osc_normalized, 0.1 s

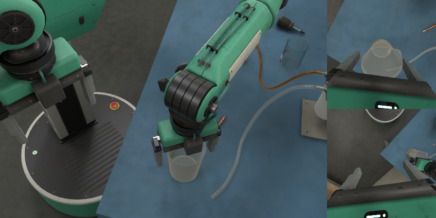R 483 -131 305, 0 0 -100, 0 100 0, 110. L 574 71 81, 0 1 -100, 35 94 1, 110. Camera 828 -177 744, -46 35 -81, 61 80 -1

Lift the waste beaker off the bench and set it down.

[0.000, 0.000, 0.000, 0.000, 0.000, 0.000, -1.00, 0.000, 0.000, 0.000, 0.000, 0.000, 0.000, -0.51]
